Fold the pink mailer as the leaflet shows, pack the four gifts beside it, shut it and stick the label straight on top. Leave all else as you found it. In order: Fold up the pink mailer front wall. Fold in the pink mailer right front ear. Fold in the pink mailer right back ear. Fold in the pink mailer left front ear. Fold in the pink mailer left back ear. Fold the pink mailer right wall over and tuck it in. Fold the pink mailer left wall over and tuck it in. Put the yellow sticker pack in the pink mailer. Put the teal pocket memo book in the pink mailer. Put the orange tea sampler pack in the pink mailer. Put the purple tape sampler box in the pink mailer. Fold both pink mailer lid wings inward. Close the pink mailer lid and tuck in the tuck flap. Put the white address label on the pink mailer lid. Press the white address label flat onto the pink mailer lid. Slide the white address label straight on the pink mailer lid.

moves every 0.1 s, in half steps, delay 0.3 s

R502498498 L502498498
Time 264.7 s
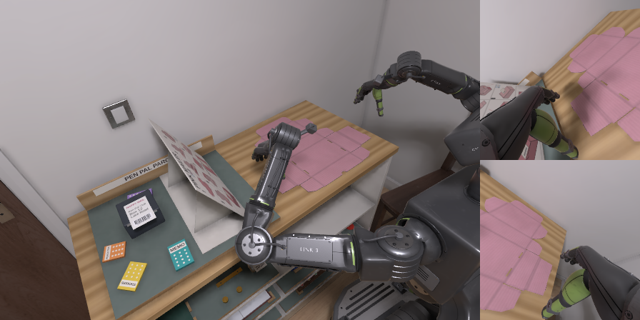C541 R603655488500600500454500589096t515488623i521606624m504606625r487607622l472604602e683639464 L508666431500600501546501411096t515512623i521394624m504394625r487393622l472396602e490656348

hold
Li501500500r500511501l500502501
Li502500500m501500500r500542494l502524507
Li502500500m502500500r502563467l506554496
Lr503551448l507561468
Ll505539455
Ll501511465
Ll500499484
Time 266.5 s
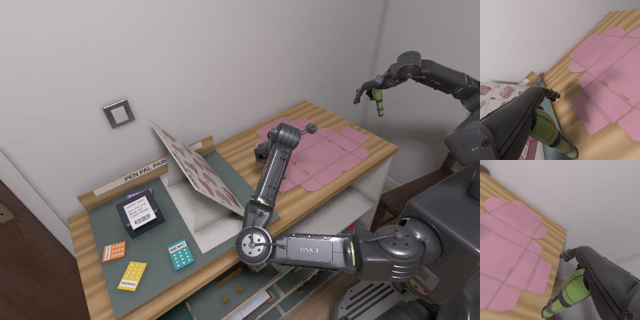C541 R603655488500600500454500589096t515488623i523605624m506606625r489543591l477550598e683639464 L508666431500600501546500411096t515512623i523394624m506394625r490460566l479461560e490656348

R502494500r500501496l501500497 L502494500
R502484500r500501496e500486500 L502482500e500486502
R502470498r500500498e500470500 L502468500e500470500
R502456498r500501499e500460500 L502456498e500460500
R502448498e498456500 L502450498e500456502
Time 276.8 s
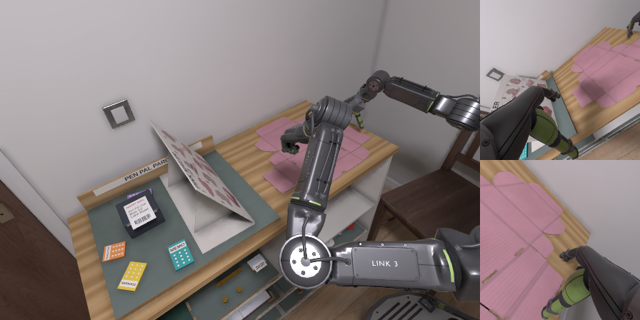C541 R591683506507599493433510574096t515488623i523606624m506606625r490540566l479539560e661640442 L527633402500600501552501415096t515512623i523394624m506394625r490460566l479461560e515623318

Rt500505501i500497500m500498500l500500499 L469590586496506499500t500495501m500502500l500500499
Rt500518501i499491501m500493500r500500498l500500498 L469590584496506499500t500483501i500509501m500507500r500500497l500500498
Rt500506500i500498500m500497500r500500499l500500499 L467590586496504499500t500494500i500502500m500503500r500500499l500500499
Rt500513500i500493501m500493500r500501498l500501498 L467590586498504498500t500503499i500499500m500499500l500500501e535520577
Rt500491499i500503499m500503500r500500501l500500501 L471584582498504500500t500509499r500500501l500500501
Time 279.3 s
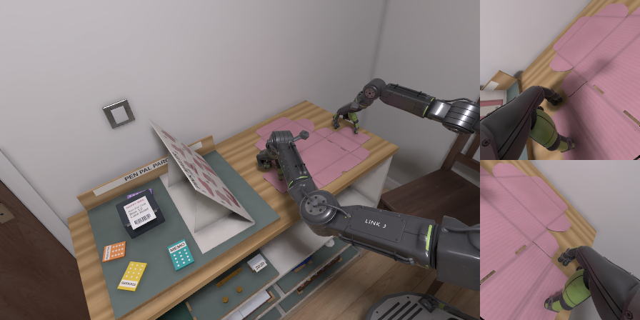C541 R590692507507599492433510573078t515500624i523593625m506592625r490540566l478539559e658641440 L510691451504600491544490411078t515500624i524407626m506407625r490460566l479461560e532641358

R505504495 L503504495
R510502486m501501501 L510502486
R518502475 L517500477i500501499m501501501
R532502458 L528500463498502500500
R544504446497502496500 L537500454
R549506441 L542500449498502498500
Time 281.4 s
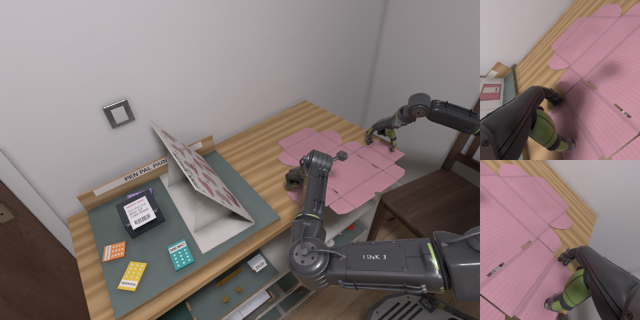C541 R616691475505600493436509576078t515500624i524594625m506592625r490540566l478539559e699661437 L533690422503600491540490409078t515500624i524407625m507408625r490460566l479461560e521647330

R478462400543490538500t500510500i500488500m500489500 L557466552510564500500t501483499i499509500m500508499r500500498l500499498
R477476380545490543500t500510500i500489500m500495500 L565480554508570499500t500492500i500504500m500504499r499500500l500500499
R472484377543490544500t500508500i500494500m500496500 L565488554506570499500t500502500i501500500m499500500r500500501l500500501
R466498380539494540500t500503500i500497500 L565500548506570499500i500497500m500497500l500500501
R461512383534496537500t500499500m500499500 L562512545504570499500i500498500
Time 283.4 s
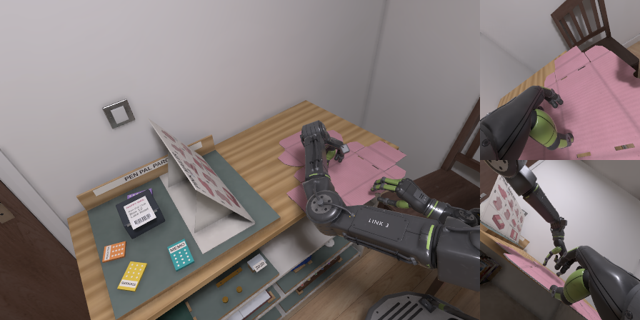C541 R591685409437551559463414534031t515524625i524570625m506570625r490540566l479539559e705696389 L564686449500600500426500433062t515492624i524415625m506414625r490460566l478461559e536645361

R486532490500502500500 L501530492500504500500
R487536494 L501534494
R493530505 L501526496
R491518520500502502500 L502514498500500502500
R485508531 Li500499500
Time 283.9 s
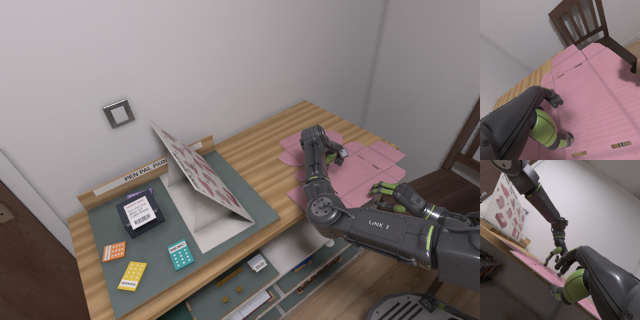C541 R589690407438551559463414535031t515524625i524570625m506570625r490540566l479539559e704696387 L564690448501600500424500434062t515492624i524415625m506414625r490460566l478461559e537647360

R481500531500500500500
R484490527 Li500498500
R492474515 Lm501499501
R497460505500500498500e492498513 Lt499500500
R496452503497500496500
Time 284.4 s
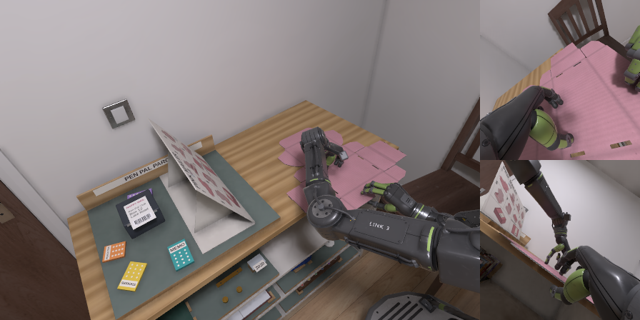C541 R585693413438550560464414535031t515524625i524570625m506570625r490540566l479539559e700696389 L564691448500600501425501434062t515492624i524416625m506415625r490460566l478461559e537648360

R495450507497500496500
R490452516498498498500t500503499 Lt499499501i500497501
R484456525498500498500t500505499
R479462534497500496500t500507499 Lm499500500
R476468540497500496500t500509499
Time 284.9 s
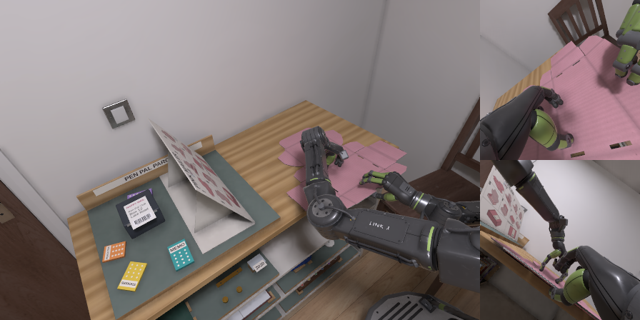C541 R584683416439552559462415536036t515519625i524570625m506570625r490540566l479539559e697696392 L564690448500600501425500434063t515493624i523416625m507414626r490460566l478461559e537648360

R473478547497500496500t500511499
R472488551498502498500t499513498e471488535 Lt501496500i501499499m500503499
R473498549498502498500t498515498 Lt501490500i501503500m500506499r500500497l501500498
R477506546498502498500t498516498 Lt502483499i500507500m500508499
R482510537t498516498 Lt502486500i500506500m500504500r500500497l501500497
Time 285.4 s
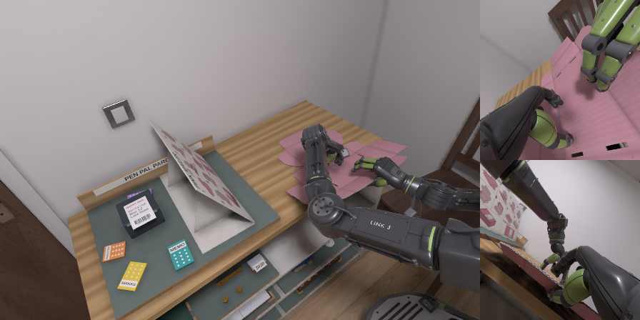C541 R578676424440556557459417538039t516516625i524570625m506570625r490540566l479539559e690694398 L564689448499600501425500434062t514492625i523416626m506414626r490460566l478461559e537647361

R485512531500500498500t499514498 Lt503492500i501504500m500499500r500500497
R489516522t499511498 Lt505498500i501503500m500497500l500500498
R494518515 Lt505501500i501501500m500496500r500500497l500500498
R496524515 Lt506504500l500499498
R495526517t499507498 Lt506505501i501500500m500498500r499499499l500499499
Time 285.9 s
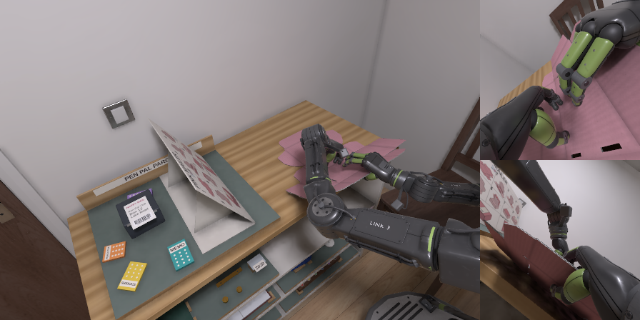C541 R574678432441558557458418539029t515526624i524570625m506570625r490540566l479539559e686693403 L564688449500600502425502434051t510484624i522416625m506420625r490460562l479461556e537647360

R493522519 Lt506506501r499499501l500500501
R493514517496500501500t499505499 Lm500499500
R493508517t499504499 Li502499501r500500502l500501502
Lt506507502m500499501r500500502
Rt499504499 Lr500500502l501500502
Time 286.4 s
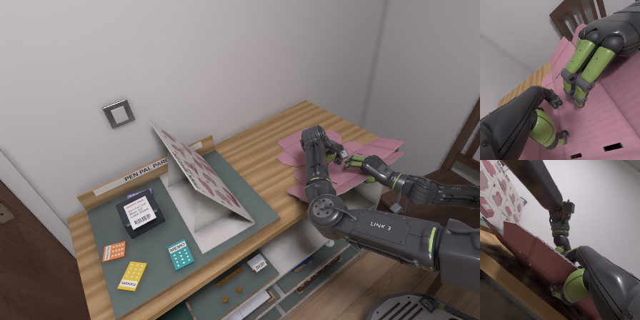C541 R574681432442558557457418539028t515527624i524570625m506570625r490540566l479539559e686693401 L564689449500600503425502434052t509484623i521416625m506417625r490459561l479460555e537647360

Lt506507501m500499500r500500502
Rt498505499
Rt498505500 Ll500500501
hold
Lr500500501
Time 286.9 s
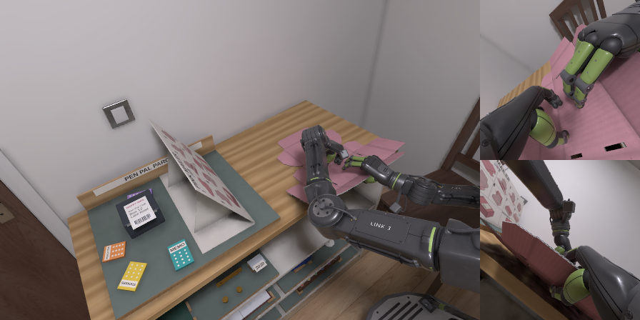C541 R574681432442558557457419540031t515524624i524570625m506570625r490540566l479539559e686693401 L564689449500600503425502434053t509484624i521417625m506415625r490459564l479460557e537647360

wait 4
Rt499507498
hold
hold
hold
Rt499508499
hold
hold
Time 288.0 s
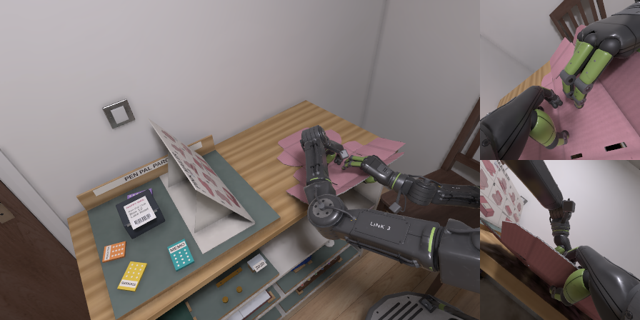C541 R574681432442558557457419540032t515523624i524570625m506570625r490540566l479539559e686693401 L564689449500600503425502434053t509484623i521417625m506415625r490459565l479461558e537647360

hold
hold
hold
hold
Rt498509499
hold
hold
hold
Rt499509498
hold
hold
hold
hold
R494504513
hold
hold
hold
hold
Rt499509498
hold
hold
hold
hold
hold
hold
hold
hold
Rt499510499
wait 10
Rt499509498
R494500513
R496486511
R499470504e496494515
R508466489501500504500e503496508
R518472471503498506500
R524480460
R526490457503500504500t500511497
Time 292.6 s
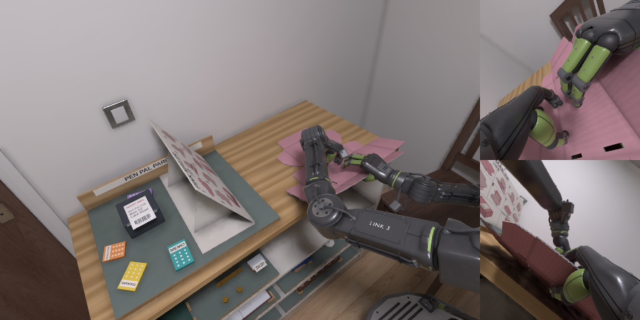C541 R574680432442559557457419540031t515524625i524570625m506570625r490540566l479539559e686693403 L564689449501600503425502434053t509484623i521417625m506415625r490459565l479461558e537647360

R521498466
R514502475500500502500
R508500487
hold
hold
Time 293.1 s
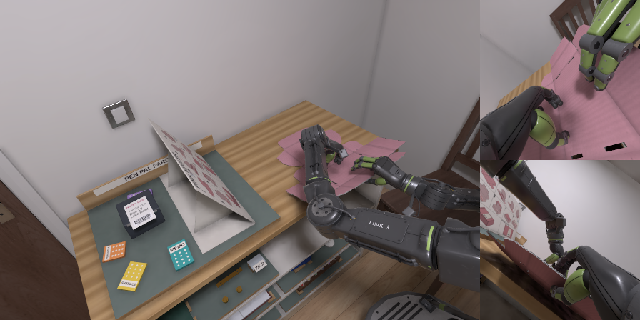C541 R579676424440555558460417538030t514525624i524570625m506570625r490540566l479539559e690695398 L564689449501600502425502434054t510485623i522417625m506415625r490459565l479461558e537647360

R508512487505500505500t501507499
R518528475508500509500t501506499
R521538468505500505500e531506477
R518540471502500502500
R513546480t500504499
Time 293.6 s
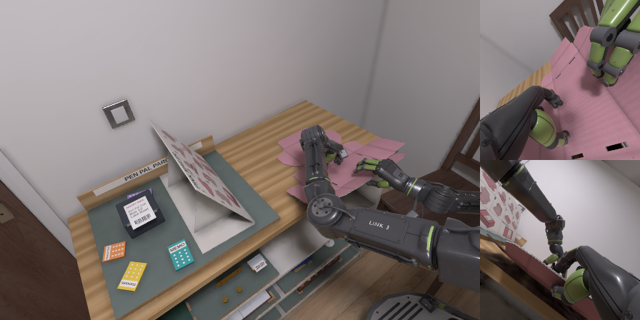C541 R581677421439553559462415537029t514526624i524570625m506570625r490540566l479539559e692695395 L564689449501600502425502434054t510485623i522417625m506415625r490459565l479461558e537647360

R510548486t500503500 L501516492
R510540496t500501500 L501500494
R515532504t500499500 L501484492i501499500
R529518516t500495501 L499476484500504500500t501503500r500501501l500500501
R541506526t500495501 L500474474500508500500
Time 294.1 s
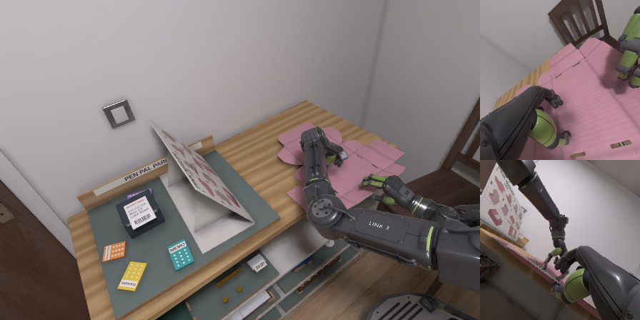C541 R585689415438550560464413535026t515529623i524570625m506570625r490540566l479539559e699696390 L564691448500600501425501434057t513487624i523416625m506415625r490459565l479461558e537648360

R536500525 L501486469500508500500t500501500r500500501
R525500518t500498500 L502498473500508500500
R514500510 L501502484
hold
hold
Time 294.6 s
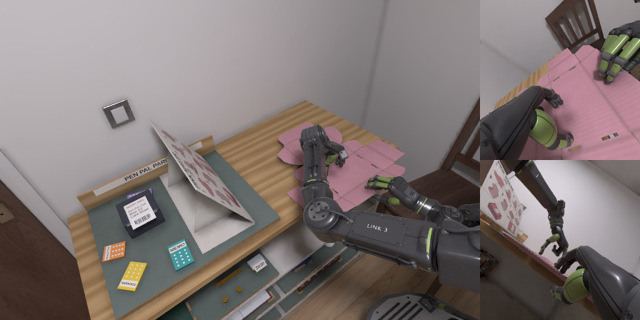C541 R592694419438550560463414534030t515525624i524570625m506570625r490540566l479539559e707694392 L564687443500600501422500438062t515492624i523415625m506415625r490460566l478461559e534647357

hold
L502498498500502500500
hold
hold
R500500500
hold
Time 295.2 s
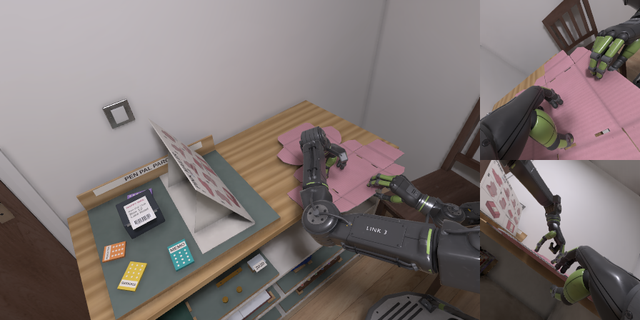C541 R593694421438551560463414535031t515524624i524570625m506570625r490540566l479539559e709693393 L564688441500600500420500440062t515492624i523415625m506415625r490460566l478460559e533648355

R500498498
hold
R502498500 L500500498
R507496505500498500500e508492515 L501510494493498495500
R512494510500494500500 L501522492489496492500
R509484509 L501524494
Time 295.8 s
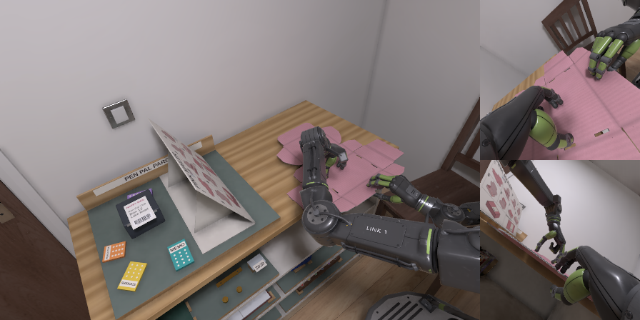C541 R593694421438551560463414535031t515524624i524570625m506570625r490540566l479539559e709694393 L564688441500600500420500440062t515492624i523415625m506415625r490460566l478460559e533648356

R504474501 L501518496498500498500
R501472496 L501514496m500499501
R500472498500500498500 Lm500498501
R495466505497500496500 Lm501498502
R491458509 Lm501497502
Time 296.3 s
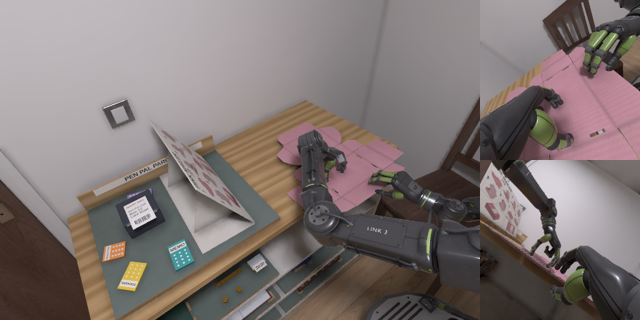C541 R595691422436551558462414534031t515524624i524570625m506570625r490540566l479539559e711692396 L564691441505600496421501439062t515492624i523415625m506416624r490460566l478460559e534649356

R488456516498500498500 Lt501500500
R485460523497500496500
R480466529497500496500t501508499e473492537 Lm501496502
R477470534498500498500t501511499
R484480525t501514499 Lt500500501
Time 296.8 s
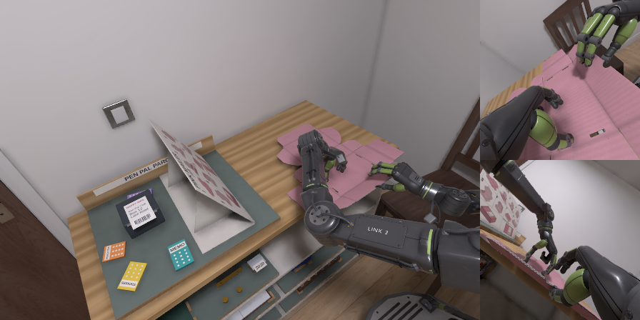C541 R594682424437553557460415535038t515518625i524570625m506570625r490540566l479539559e708691399 L564691441504600496421501439062t515492624i523415625m506416625r490460566l478460559e535649356

Rt502515499 Lm501496501
Rt502515498 L501518492
Rt502515498 Lm501496501
Rt502515497 Lt500501500
R496496503t503515497
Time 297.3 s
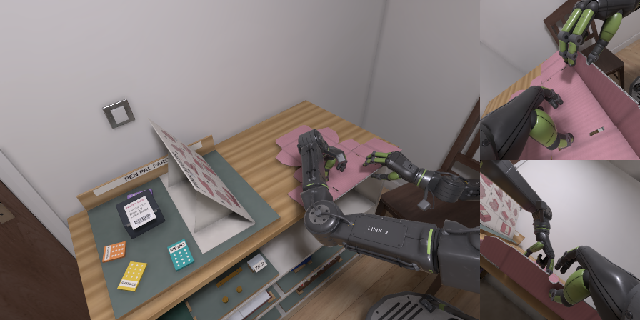C541 R590676429438556556459417537037t514518625i524570625m506570625r490540566l479539559e704690405 L564690441504600496421501438061t515491625i523415625m506415625r490460566l478460559e535649356

R492486513500496500500t503515497
R486478525500494500500 Lt501501500
R481484531500496500500
R477496536500498498500t501512498 Lt501502500m501499501
R477504536500500498500t500509498
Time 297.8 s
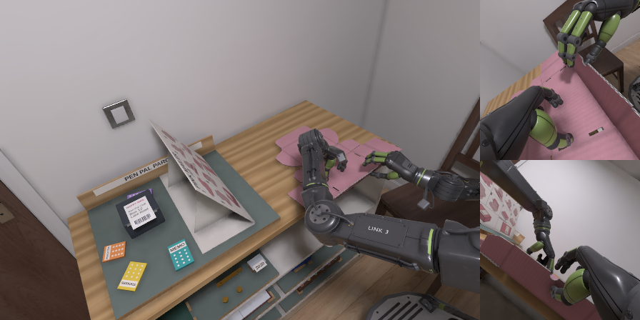C541 R590676430438556555458417537032t515523624i524570625m506570625r490540566l479539559e703689406 L564690441504600496421501439063t514491625i523415625m506413625r490460566l478460559e535649357

R479510532498500498500t499506499e484492517 Lt500501500m501500502
R484514527t498503499e488494514 Lt499500500m501501502
R487520520t498499500e493498505
R492524513500502498500t498496501 Lm501502501
R497526507t498492502
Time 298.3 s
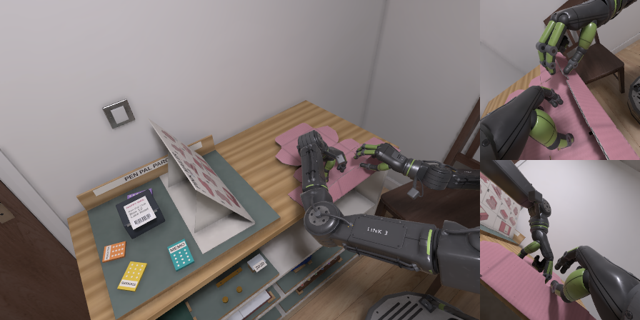C541 R584675438437557553456418537022t517533623i524570625m506570625r490540566l479539559e699686412 L564691441505600497421502438064t515492625i523415625m506412625r490460566l478460559e535649356

R500526502t497489503
R500526502t497485503 Lm501502501
Rt497480504 Lt500499500m501503501
R502518500t497475505
Rt497471505 Lt501499500
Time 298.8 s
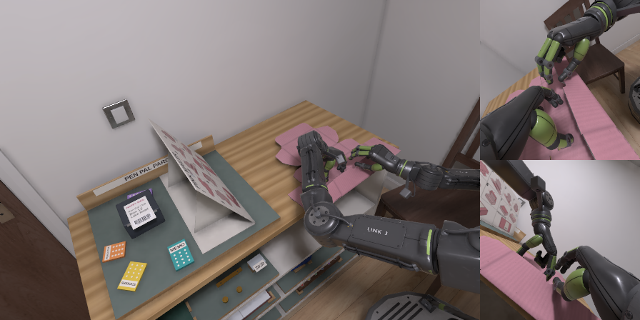C541 R582679441438558553456418537016t516539621i524570625m506570625r490540566l479539559e698687412 L564691441505600497421502438064t515492625i523415625m506413626r490460566l478460559e534649356

Rt497468505 Lm501504501
Rt498465505
Rt498466504 Lm501505500
Rt498467503
Rt498468501
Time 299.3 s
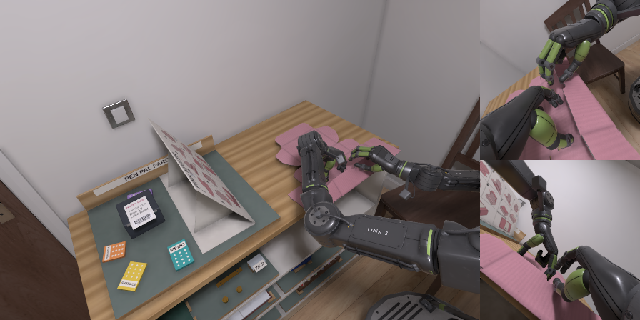C541 R582680441437557553456418537019t515536621i524570625m506570625r490540566l479539559e698687411 L564691441505600497421502438063t515492624i523415625m506413626r490460566l478460559e535650356

Rt498469500
hold
Rt499473500 Lt501500500
R498524511 Lm500503501
Rt499476500 Lt501501500
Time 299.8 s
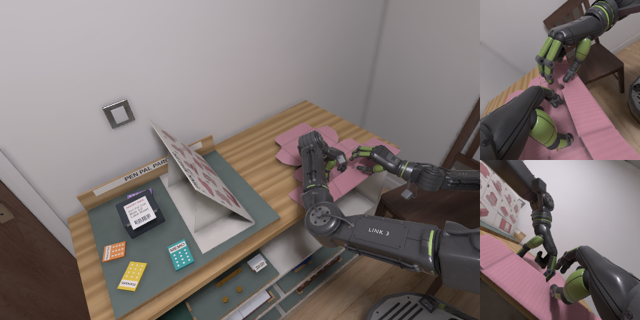C541 R583679440437557553456418537031t515524624i524570625m506570625r490540566l479539559e698687411 L564691440505600497421502439062t515492624i523415625m507414625r490460566l478460559e535650356

Lm500503501
Rt499479500
Rt499480500
Rt499482501
Rt499483501
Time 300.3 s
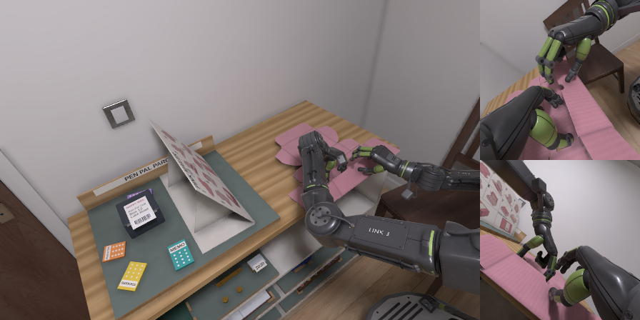C541 R583679440437558552456418537036t515519624i524570625m506570625r490540566l479539559e698687411 L564691440505600497421502439062t515492624i523415625m506415625r490460566l478460559e535650356

Rt499484501
Rt499485500
Rt499486500 Lm501502501
Rt499487500
Rt499488501
Rt499488501
Rt499489501
Rt499490501
Lm501501501
Rt499491501
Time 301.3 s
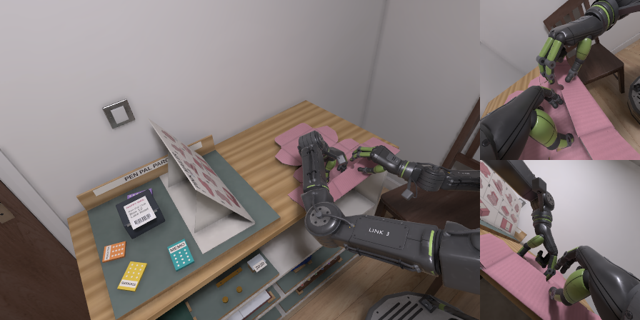C541 R583680440438558552455419537035t515520625i524570625m506570625r490540566l479539559e698687412 L564691440505600497421502439062t515492624i523415625m506415625r490460566l478460559e535650356

hold
Rt499491500 Lt499500500
hold
Lt499499500m501500501
Rt499491501
Rt499492501 Lt500499500
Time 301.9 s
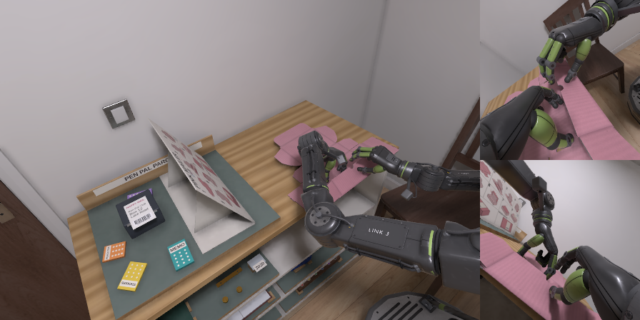C541 R583680440438558552455419537033t515522625i524570625m506570625r490540566l479539559e698687411 L564691440505600497421502439062t515492624i523415625m506415625r490460566l478460559e535650356

Lm501499501
hold
Rt499493501 Lm500499501
hold
Lm500498501
Rt499494501
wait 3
Rt499494502
Lt501500500
Lm501498502
Rt499494501 Lm501497502
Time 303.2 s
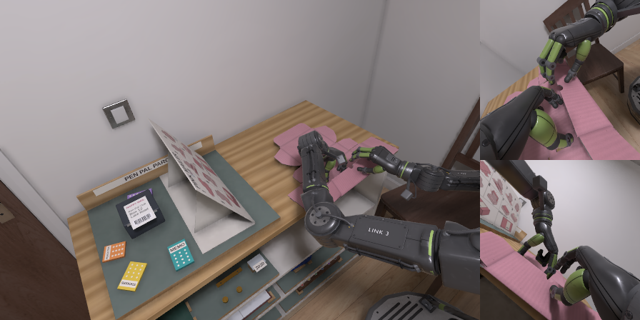C541 R583680440438558552455419537032t515523624i524570625m506570625r490540566l479539559e698687411 L564691440505600496421502439062t515492624i523415625m506415625r490460566l478460559e535650356

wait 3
Rt500493501
Lm501496501
Rt500493500
hold
hold
Rt499492501 Lt499500500
hold
R497512507500500500500
R497510507t500493501 Lt499501500
R501500504
R506486499 Lm502496502
R513482490502500502500
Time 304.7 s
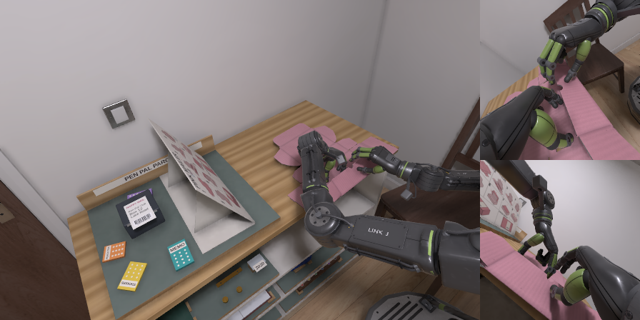C541 R583681441438558552455419537031t515524624i524570625m506570625r490540566l479539559e699687411 L564691440505600497421502438062t515492624i523415625m506415625r490460566l478460559e534650356

R521484480503498504500t499496501 Lm501495502
R528490471503498504500t499499501
R527496465503498504500t499501501e528504483 Lm500495502
R521502468503500504500t499503500e523504482
R516504475t500504499e518506483
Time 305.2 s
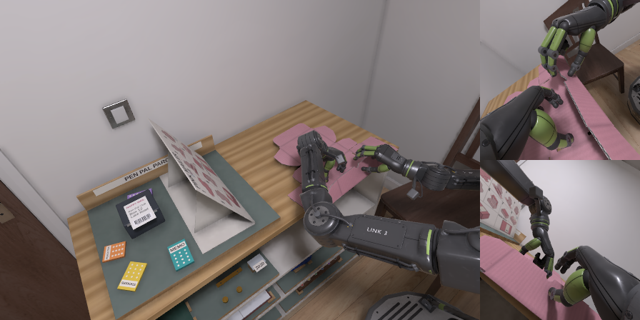C541 R586677438437557552456418536037t516518625i524570625m506570625r490540566l479539559e701687411 L563691441505600496421502438062t515492624i523415625m507415625r490460566l478460559e534649356

R510504486t500504499 Lm500494502
Lm499494502
hold
Rt500501500
Lt501500500
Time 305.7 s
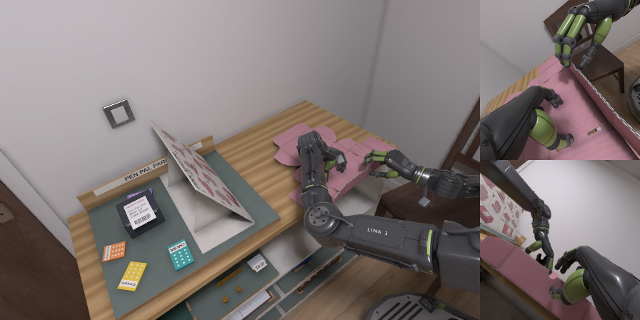C541 R590677431436555553457417535033t515522625i524570625m506570625r490540566l479539559e706688407 L564691441505600497421502439062t514492624i523415625m507415625r490460566l478460559e534649356

hold
hold
Lm500493502
hold
Lt501499500
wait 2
R509492509495496493500t500488500i500512500m500512500
R519488519487496484500t500485500i500515500m500515500
R533492531480498477500i500513500m500513500
R543500542475500470500 Lm499493501
R546506547472500464500e526426573
R545510552469500460500
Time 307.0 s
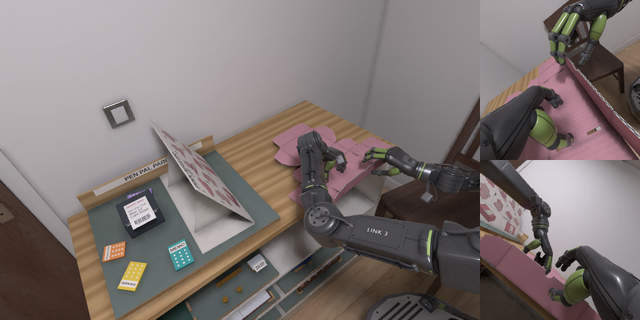C541 R592676433438561549452421538050t515515625i524580626m506580625r490540566l479539559e708685412 L564691440505600497421502439062t515492624i523415625m506415625r490460566l478460559e534649356

R541512554467500459500 Lt500501500
R539512554465500457500 Lm500492502
R532514548465500459500
R524514539470500462500
R513508520480500477500
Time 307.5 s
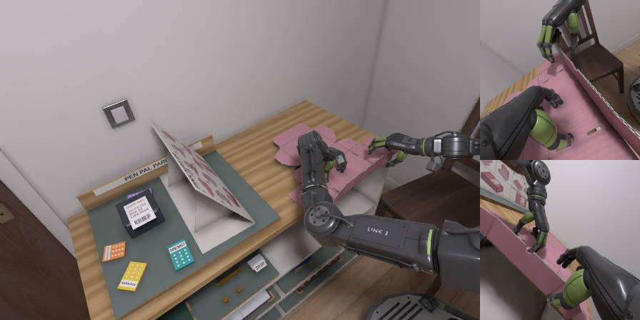C541 R604680446463588529430453554062t515509625i524585625m506585625r490540566l479539559e713666429 L564691440505600496421502439062t515492624i523415625m506415625r490460566l478460559e534649356

hold
Lt499500500
hold
hold
hold
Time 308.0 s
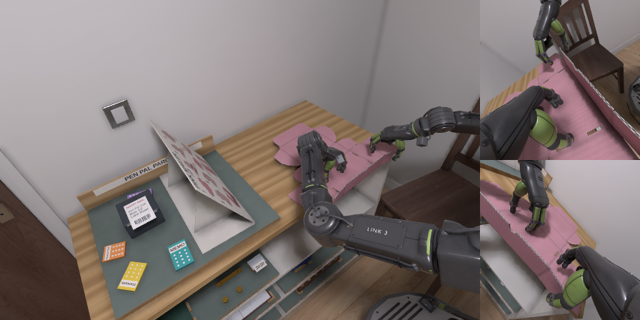C541 R610683454488599509422485561062t515509625i524585625m506585625r490540566l479539559e710657436 L564691440505600496421502439062t515492624i523415625m506415625r490460566l478460559e534649356

R500500498
hold
R500498498 Lt499501500m499491502
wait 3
R497508507497500494500t500511500i500489500m500489500 Lm500491502
R492516515492500491500i499495500m500495500r500500499l500500499
R484514529492504491500t500504500i500497500m500497500l500501500
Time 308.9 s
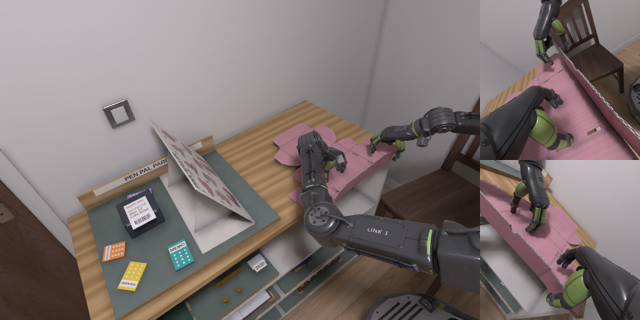C541 R610683453488599509422485561062t515509625i524585625m506585625r490540566l479539559e710657436 L564691440505600496421502439062t515492624i523415625m506415625r490460566l478460559e534649356

R476506542495508493500t500504500i500496500m500496500
R466502540492510491500t501514497i500491499m500491498r500501499l500500499e446490517
R456500529492508491500t502531492i499483497m500484496r500500497l500500497
R451498510495506493500t504539486i498481495m499483494r500500497 Lm500491502
R451498496497506496500t499491502i500504501m500504502r500500502l500500502 Lt500499500
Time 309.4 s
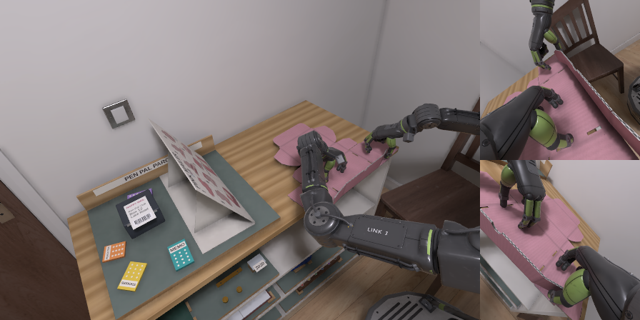C541 R607687459494600504423493563049t515515625i524579626m506579625r490540566l479539559e703657438 L564691440505600496421502439063t515492624i523415625m506415625r490460566l478460559e534649356

R455498483t498474506r500500502l500500502
R459498474t498465508r500500502
R468500465497496496500t500478502r500500501l501500501
R475502457494492491500t501488500 Lm500492502
R485502456492488489500t501495500
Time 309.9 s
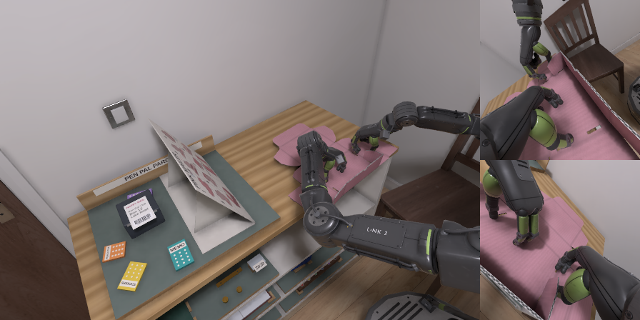C541 R594687461500600499427501568027t515529623i523570625m506570625r490540565l478539559e687656440 L563691441505600497421502439063t515492624i523415625m506414625r490460566l478460559e534649356

R491504459491488491500t502500500
R498502476493494495500t502503500
R501500492t503505500
Rt502506499
R502498500500500500500t502506499
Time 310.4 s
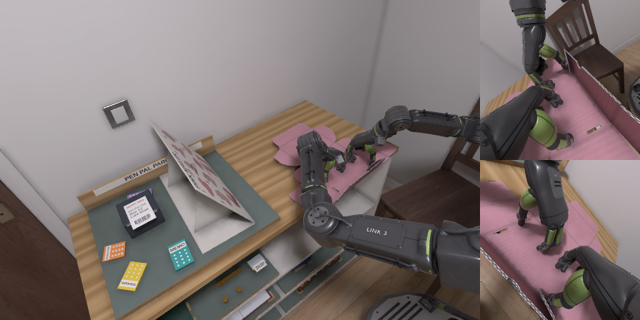C541 R588688450508599493422510561050t514509625i523574625m506574625r490540566l479539560e678656440 L563691440505600497421502439063t515492624i523415625m506414625r490460566l478460559e534649355

Rt501505499 Lm500493502
Rt501504500
Rt500503500
Rt500502500
Rt500501500
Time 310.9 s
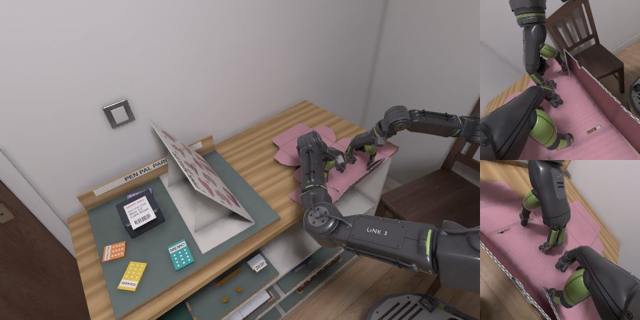C541 R588688450508599493422511561041t516518624i523574625m506574625r490540566l479539560e678656440 L563691440505600497421502439063t515492624i523415625m506414625r490460566l478460559e534649355

Rt500501500
hold
R503498504
R505494519505504503500t500499501 Lm500494501
R510488535508506509500t499499501
